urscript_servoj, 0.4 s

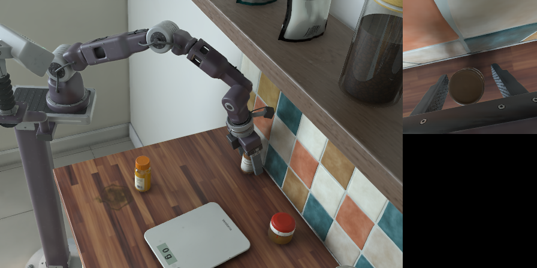R joints 17 59 -12 57 30 55 -62, 658 -201 34, 31 14 -94, 40 -91 0, 76. Camera 399 -1158 952, 9 76 -65, 100 -4 8
servoj([0.3002, 1.0215, -0.2100, 0.9870, 0.5323, 0.9548, -1.0765])
rq_move(79)

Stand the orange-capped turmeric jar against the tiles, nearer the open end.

servoj([0.3569, 0.8601, -0.2128, 1.2109, 0.5499, 0.9246, -1.1970])
